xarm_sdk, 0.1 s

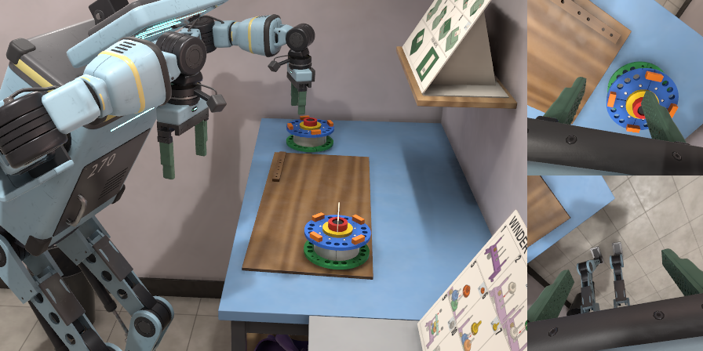R 410 -175 313, 0 0 -100, 0 -100 0, 110. L 323 624 160, -1 0 -100, -60 80 1, 70. Base. Camera 1046 -1215 841, -38 83 -42, 91 41 0
right.set_servo_cartesian([410.3, -175.0, 313.4, -180.0, 0.0, 0.0])
right.set_gripper_position(850)
left.set_servo_cartesian([322.9, 624.1, 160.5, 179.5, -0.4, -143.1])
left.set_gripper_position(540)
base.move(0.0, 0.0, 0.0)

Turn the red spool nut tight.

finish()
